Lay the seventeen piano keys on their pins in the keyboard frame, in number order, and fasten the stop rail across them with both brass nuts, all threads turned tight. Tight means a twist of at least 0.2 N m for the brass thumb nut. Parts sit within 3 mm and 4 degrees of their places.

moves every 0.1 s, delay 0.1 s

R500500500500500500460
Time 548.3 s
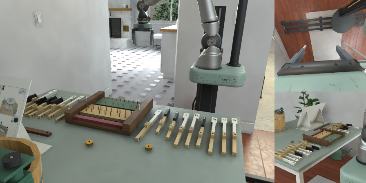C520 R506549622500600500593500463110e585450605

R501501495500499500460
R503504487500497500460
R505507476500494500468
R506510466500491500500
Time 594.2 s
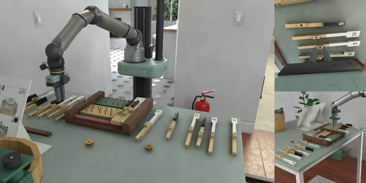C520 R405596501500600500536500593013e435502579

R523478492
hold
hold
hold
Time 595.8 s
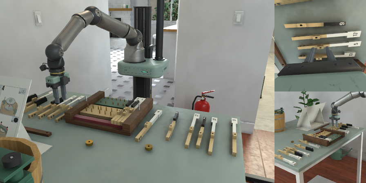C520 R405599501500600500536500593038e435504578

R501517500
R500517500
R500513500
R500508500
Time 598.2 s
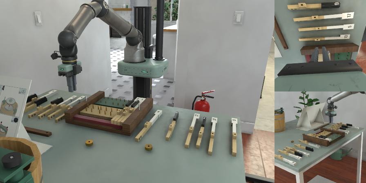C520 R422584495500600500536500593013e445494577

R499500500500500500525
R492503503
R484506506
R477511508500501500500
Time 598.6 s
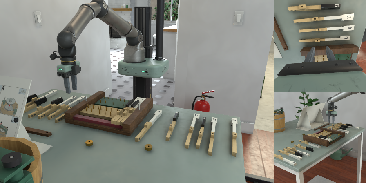C520 R420585496500600500536500593038e444494577

R475516508
R476521508
R480524507
R485522505500501500500
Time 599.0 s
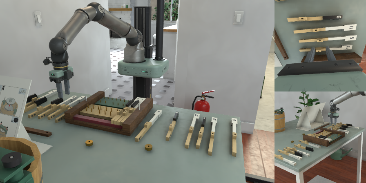C520 R409593500500600500536500593038e439499578

R490518504
R496510502
R499503500
hold
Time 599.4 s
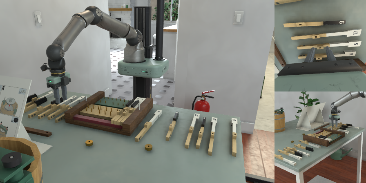C520 R406600501500600500537500593038e436503578

hold
R500509500
R500517500
R500517500
R501513500
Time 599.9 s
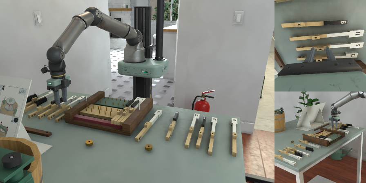C520 R406603501500600500537500593038e435506577

R500508500
R500505500
hold
hold
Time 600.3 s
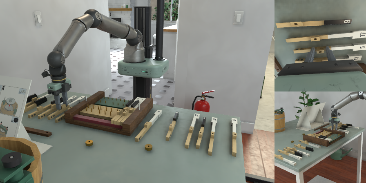C520 R406607501500600500537500593038e435508576

R500500500500500500475
hold
hold
hold
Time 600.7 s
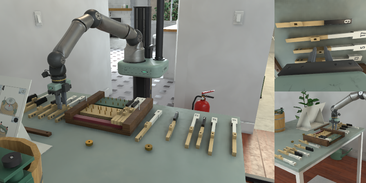C520 R406608501500600500537500593025e435508576

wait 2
R500497500
R500495500
R500492500
R500490500
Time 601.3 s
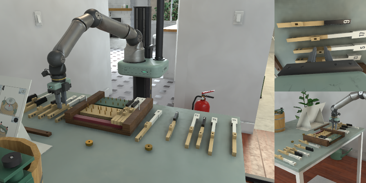C520 R406606501500600500537500593025e435507576

R500487500
R500486500
R500486500
R500487500
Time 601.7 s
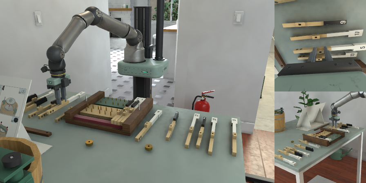C520 R406600501500600500537500593025e436504577

R500491499
hold
hold
hold
R500493500
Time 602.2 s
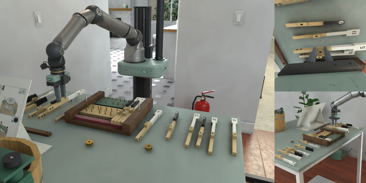C520 R406598501500600500537500593025e436503578

R501486500
R504477499
R510473497
R525477492
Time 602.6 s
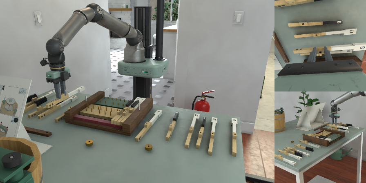C520 R407592501500600500537500593025e437499579

R539486486
R546494484
R546498484
R546500485
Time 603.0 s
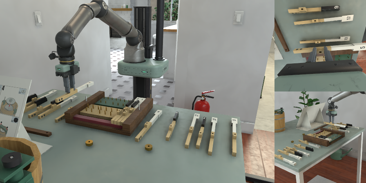C520 R422585495500600500537500593025e445494577

R546500484500499499500
R547499484
R547500484
R547500484
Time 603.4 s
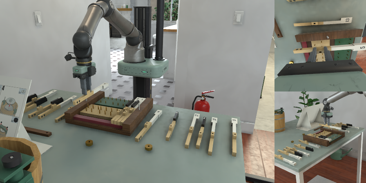C520 R443585488500600500536500593025e454493572

R546500484
R546501484
R545502485
R537506487
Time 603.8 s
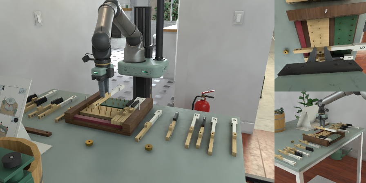C520 R464585481500600500536500593025e465495566

R527510490
R516513495
R507511498
R502507499
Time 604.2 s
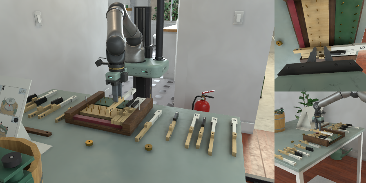C520 R476589477500600500536500593025e471500562

hold
hold
R500500501
R500502501
R500504500
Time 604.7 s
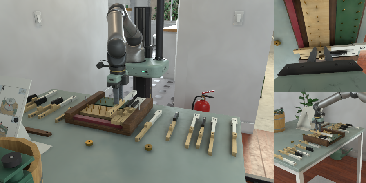C520 R477591477500600500536500593025e471501561

R500506500
R501506500
R500505500
R500505500
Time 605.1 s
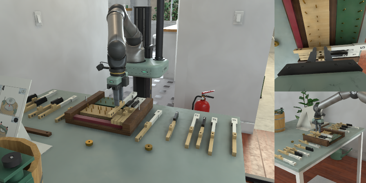C520 R477593477500600500536500593025e471502561

R500505500
R500506500
R500506500
R500505500
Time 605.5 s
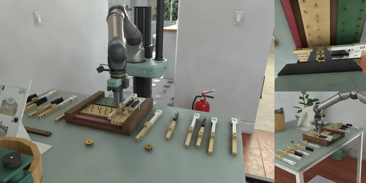C520 R477595477500600500536500593025e471503560

R500505500
R500505500
R500505500
R500505500
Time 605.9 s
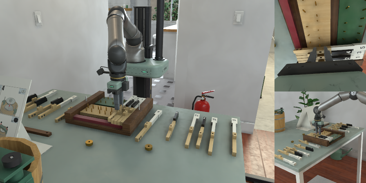C520 R477598477500600500536500593025e471504560

R500504500
hold
hold
R500501500500500501513
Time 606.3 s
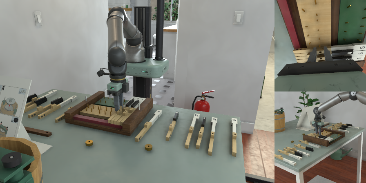C520 R477599477500600500536500593025e471505560

hold
hold
hold
hold
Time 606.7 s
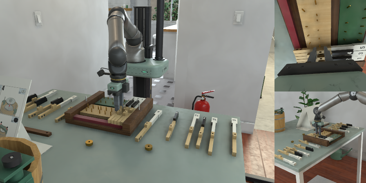C520 R477599477500600500536500593038e472505559

R500500500
R500495500
R500487500
R494481503
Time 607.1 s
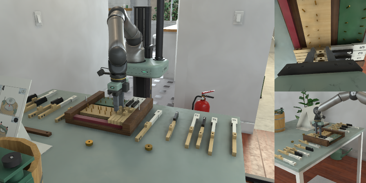C520 R477598477500600500536500593038e472504560

R482478507
R469482513
R458491517
R452498520
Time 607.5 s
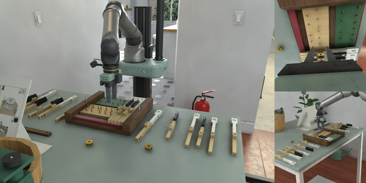C520 R467590481500600500536500593038e468498564

R450500521e470492517
R450499521
R450500521
R450501520
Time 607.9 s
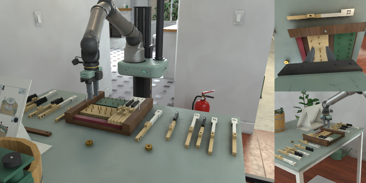C520 R444590490500600500536500593038e455494571

R449500521
R450500521
R450500520
R450500520
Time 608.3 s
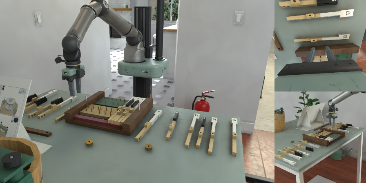C520 R422590500500600500536500593038e445493578

R450500521
R450500521500499500500
R450501521
R450500520
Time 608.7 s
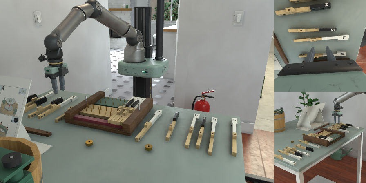C520 R399590509500600500535500593038e435495584

R450500520
R450501521
R450502521
R453506519
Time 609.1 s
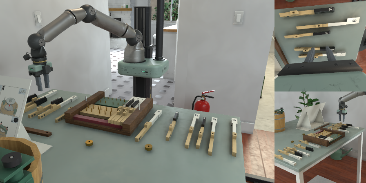C520 R374590519500600500535500594038e424504590

R461515516
R473520511
R485520506
R494516502
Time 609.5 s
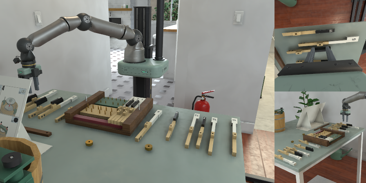C520 R362596524500600500536500593038e419513591

hold
R500501500
hold
hold
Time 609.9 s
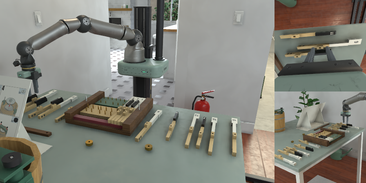C520 R361600525500600500536500593038e418515590

R500509499
R500517499
R500518499
R500512500
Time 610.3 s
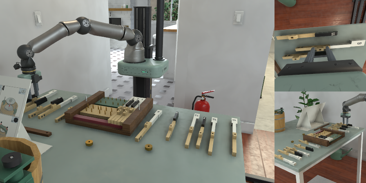C520 R361605524500600500536500593038e417519590

R500508500
R500505500
R500502500
hold
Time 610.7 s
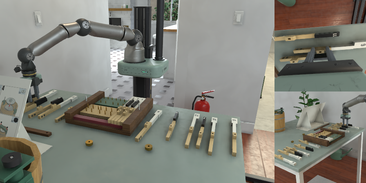C520 R361608524500600500536500593038e417520589

R500500500500500500475
hold
hold
hold
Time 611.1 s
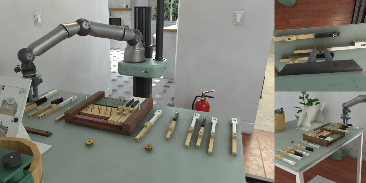C520 R361608524500600500536500593025e417520589

R500497500
R500492500
R500483500
R500474500
R505466498
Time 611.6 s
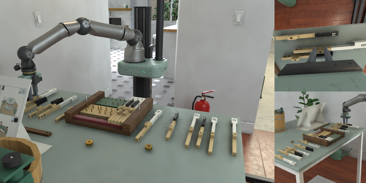C520 R361604524500600500536500593025e418518590

R515460494
R528463488
R540475484
R547488481500500499500
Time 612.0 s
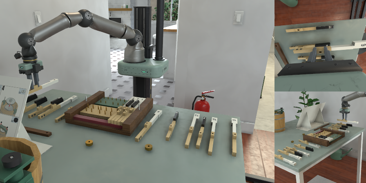C520 R368588522499600500536500593025e422506591

R549495479
R549499479
R550500479e517487492
R550500480
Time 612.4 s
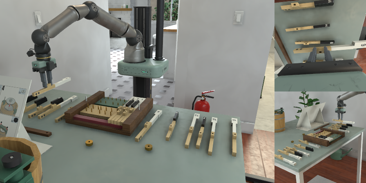C520 R389585513500600500536500593025e431496587

R550500480
R551500479
R550500479
R550500479
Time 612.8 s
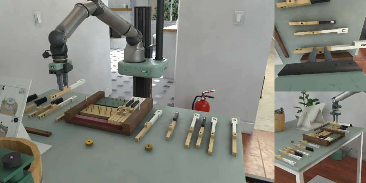C520 R412585503500600500536500593025e439492583

R550500479
R550499479
R550500479
R550500479
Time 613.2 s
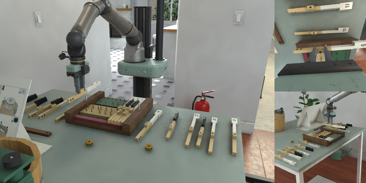C520 R434584494500600500536500593025e449491576

R550500480500501500500
R550500480
R550500479
R544503482
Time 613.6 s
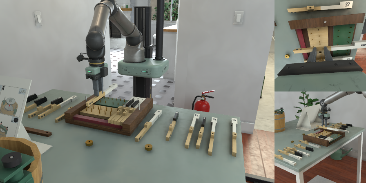C520 R457585485500600500536500593025e461493569

R535509486
R523512490
R511513495
R503509499
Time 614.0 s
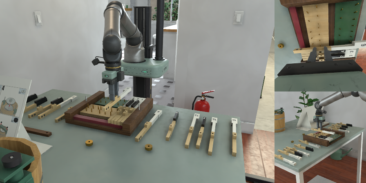C520 R473588478500600500536500593025e469498563

R500504500
R500501500
hold
hold
R500501500
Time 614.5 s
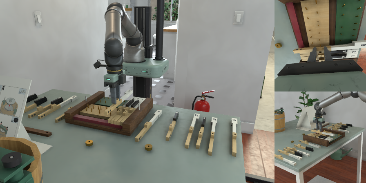C520 R474590478500600500536500593025e469500562

R500503500
R500505500
R500506500
R500506500
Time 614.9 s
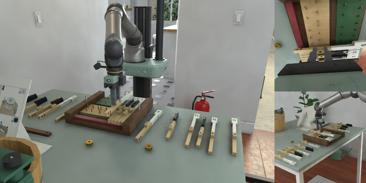C520 R474592478500600500536500593025e469500562

R500505500
R500505500
R500505500
R500506500
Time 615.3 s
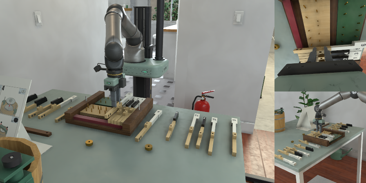C520 R474595478500600500536500593025e469501562

R500506500
R500506500
R501505500
R501505500
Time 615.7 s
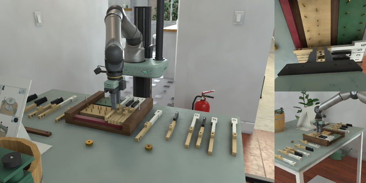C520 R474597478500600500536500593025e469503561

R500505500
R500504500
R500502500
hold
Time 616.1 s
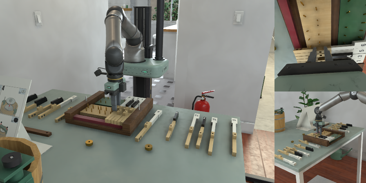C520 R474599478500600500536500593025e469504561

hold
R500501500500500500513
hold
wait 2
R500497500
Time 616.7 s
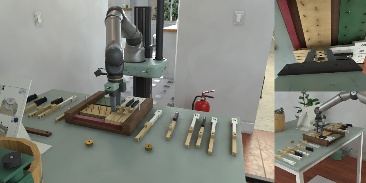C520 R474599478500600500536500593038e469504560

R500490500
R501482497
R505478488
R510481479
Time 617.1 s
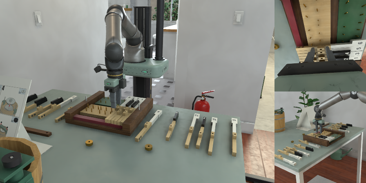C520 R474594477500600500536500593038e470502561

R511490474500501500500
R509497478
R505500488
hold
